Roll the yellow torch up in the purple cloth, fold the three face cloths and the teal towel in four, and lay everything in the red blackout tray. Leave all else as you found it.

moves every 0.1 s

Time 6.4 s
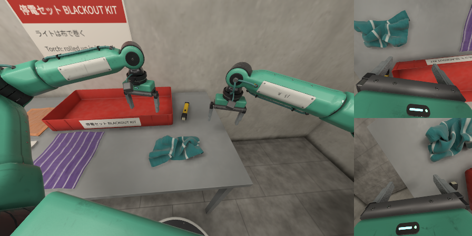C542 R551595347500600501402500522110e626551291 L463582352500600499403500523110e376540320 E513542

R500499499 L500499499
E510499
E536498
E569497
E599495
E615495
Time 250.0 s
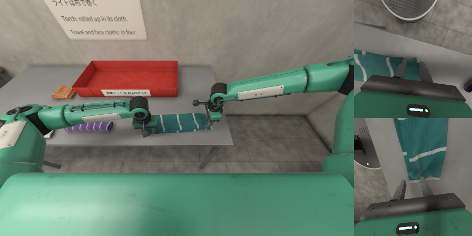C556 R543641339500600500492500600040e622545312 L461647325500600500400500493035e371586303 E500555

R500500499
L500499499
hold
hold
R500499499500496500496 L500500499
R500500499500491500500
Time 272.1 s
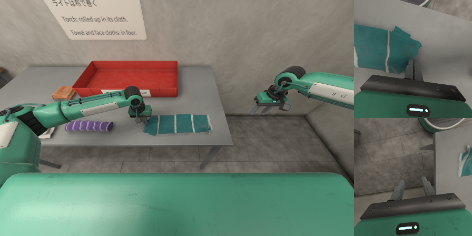C556 R605624342500600500400500500048e655546266 L451651344503600500400503496002e368584301 E500555

L492507499
L495503499
hold
hold
hold
L505494499
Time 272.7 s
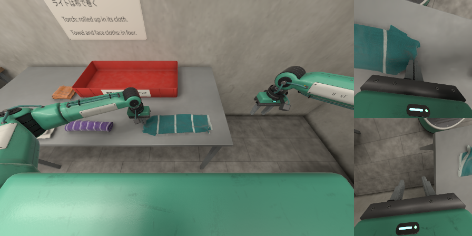C556 R605624342500600500400500500048e655546266 L449652344503600500400503496002e367585299 E500555

L511489500
L517483500500500501500e511494514
L520479500
L522477500500500501500
L522477500500500501500
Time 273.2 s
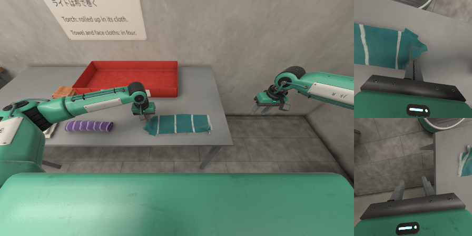C556 R605624342500600500400500500048e655546266 L458644344502600500400502496002e372582306 E500555

L523477499
L523477499500500501500
L522477500500500501500
L522478500500501501500
L522478500500501501500
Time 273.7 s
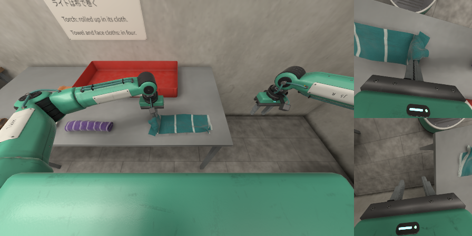C556 R605624342500600500400500500048e655546266 L470632345500600500400500496002e382579314 E500555

L523478500500500502500
L523478500e524488517
L523478499500500502500
L523478499
L523478500500500502500
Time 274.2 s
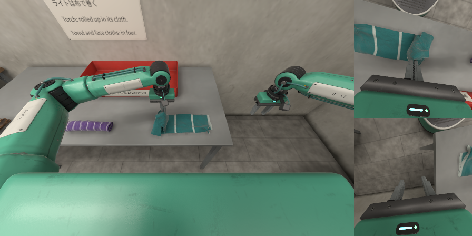C556 R605624342500600500400500500048e655546266 L483621345497600500400497496002e394574323 E500555

L523478500
L522479500500500502500
L521480500e522481511
L519482499500500501500e520475510
L514486499e515479507
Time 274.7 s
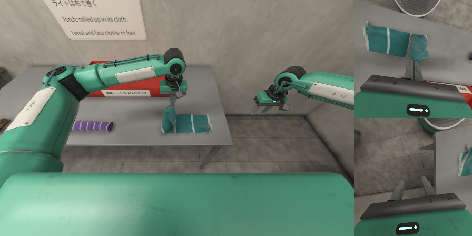C556 R605624342500600500400500500048e654546266 L494611345494600500400494496002e407565329 E500555

L510490499500500501500
L504494499
hold
hold
hold
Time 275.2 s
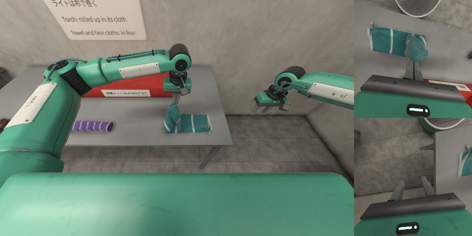C556 R605624342500600500400500500048e654546266 L497608345493600499400493496002e410562330 E500555

hold
hold
hold
L498500499
hold
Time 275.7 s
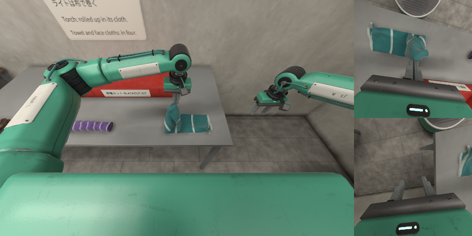C556 R605624342500600500400500500048e654546266 L497608345493600499400493496002e410562330 E500555

hold
hold
hold
hold
hold
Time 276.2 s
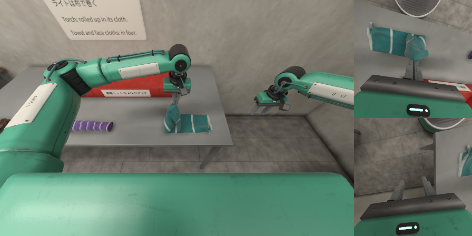C556 R605624342500600500400500500048e655546266 L497608345493600499400493496002e409562330 E500555

hold
L500499499
L505502499
L511506500500500501500
L518511500500500502500
L523514500501500503500
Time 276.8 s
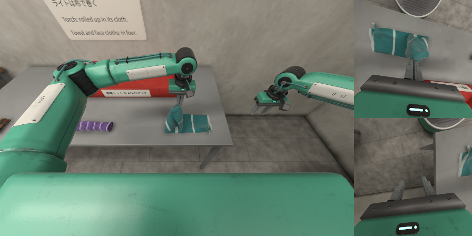C556 R605624342500600500400500500048e655546266 L503612346491600499400491496002e415563331 E500555

L526515500501500503500
L525515500500500503500
L524515500500500502500
L524516500500500502500
L524517500500500502500
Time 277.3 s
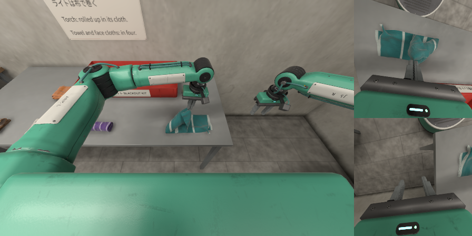C556 R605624342500600500400500500048e654546266 L516621346485599499401485496002e431567333 E500555

L524517500500500503500
L523518500
L521520500501500502500e529506498
L520521500501500503500
L519520500
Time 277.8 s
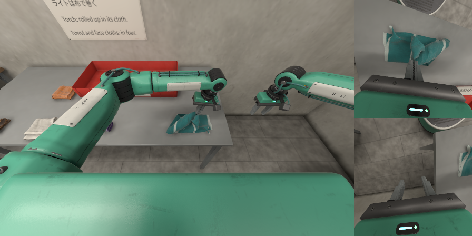C556 R604624342500600500400500500048e654546266 L528631346480598499402480496002e446571332 E500555

L518519499500500502500
L515518500500500502500
L512514499
L508509499500500501500
L504504499
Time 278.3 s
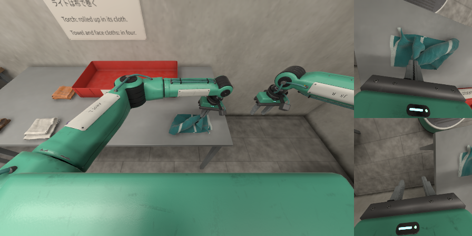C556 R604624342500600500400500500048e654546266 L535639347478597499403478496002e456575329 E500555

L501501499
hold
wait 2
L502502499
L505506499
L508510500500500501500
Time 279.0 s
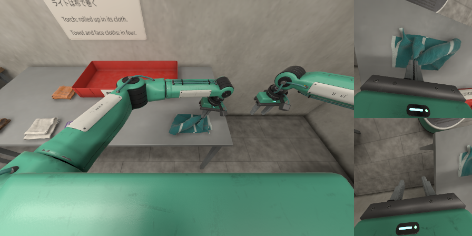C556 R604624342500600500400500500048e654546266 L537641347477597499403477496002e458576329 E500555

L510513500
L512514500501500501500
L511514500501500501500
L510513500500500501500
L509511500500500501500
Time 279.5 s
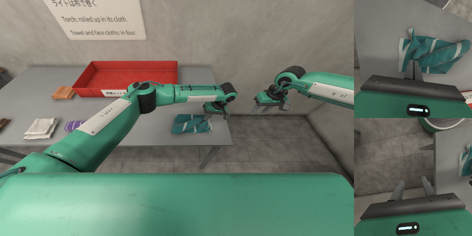C556 R604624342500600500400500500048e654546266 L543648347475597499403475496002e467580325 E500555

L507508500
L505506499
hold
hold
L499499499500500501500
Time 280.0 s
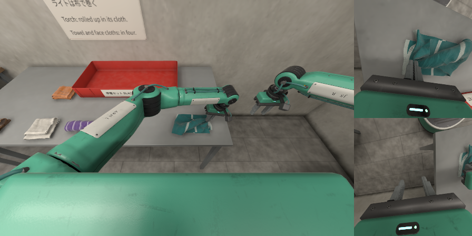C556 R604624342500600500400500500048e654546266 L545651347475597499403475496002e470581323 E500555

hold
hold
L499498499500500500540
L499497499500500499540
L499497499500500499534
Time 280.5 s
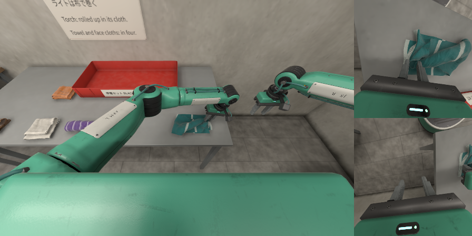C556 R604624342500600500400500500048e654546266 L545651347474597499404474496032e471581323 E500555

L499497499
L499496499e504495500
L499496499
L499497499
hold
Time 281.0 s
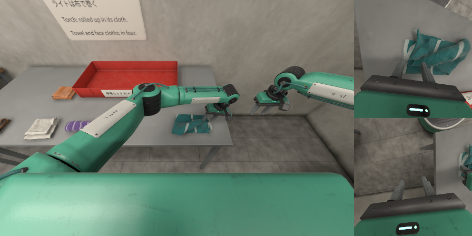C556 R604624342500600500400500500048e654546266 L545650347474597499403474496044e470580324 E500555

hold
L501486499501500498500
L503473500501500496500
L503467500500500495500
L503468500500500494500
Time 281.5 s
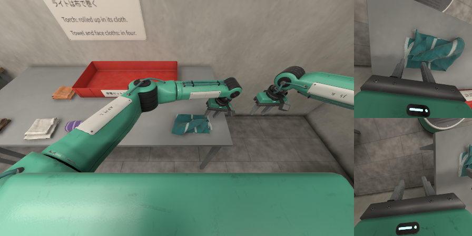C556 R604624342500600500400500500048e654546266 L547640348480598499402480496044e468576326 E500555

L503467500500500494500
L503470500500500495500
L501481499500500497500
L500492498e501494501
hold
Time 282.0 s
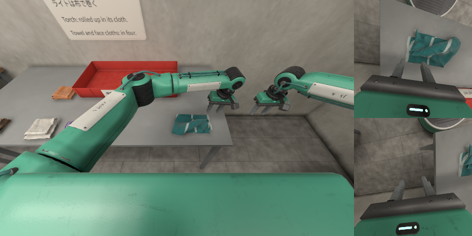C556 R604624342500600500400500500048e654546266 L548630348486599499401486496044e464571328 E500555

hold
L499504493500500499496
L498509487500501497500
L497514480500501496496
L496516476501501495500
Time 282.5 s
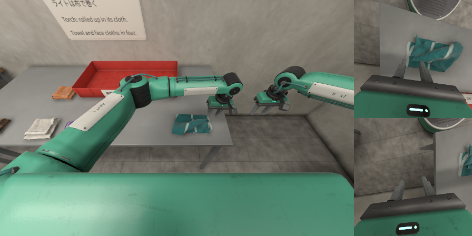C556 R604624342500600500400500500048e654546266 L547635342490599500401490497036e461574328 E500555

L497518473501502494500
L497519473500502494500
L498519475499501495500
L497521478500501496500e492514498
L498523484500501497497
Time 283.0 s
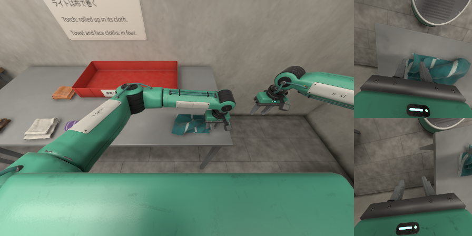C556 R604624342500600500400500500048e654546266 L546645330499600500400499500036e454583328 E500555

L498523491500500498497
L499519496500500499497
L499514498
L499509500
L499507500
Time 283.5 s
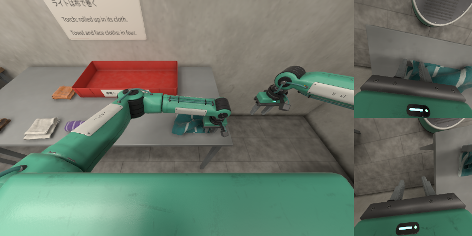C556 R604624342500600500400500500048e654546266 L546654329500600500400500500033e453588326 E500555

L499505499
L499504499
L499502499
hold
hold
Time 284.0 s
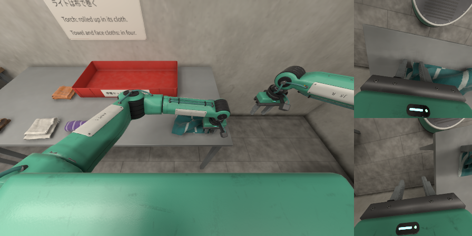C556 R604624342500600500400500500048e654546266 L546656328500600500400500500033e454589326 E500555

hold
L499499499500500500497
hold
hold
L500499499500500500497
hold
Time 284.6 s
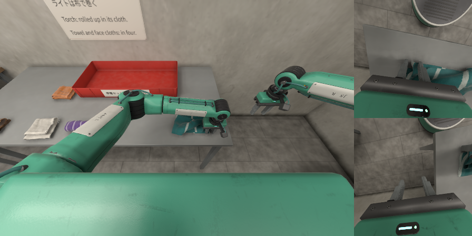C556 R604624342500600500400500500048e654546266 L546656328500600500400500500027e454589326 E500555

L499499499500500500497
hold
L499499499500500500497
hold
L499499499500500500497
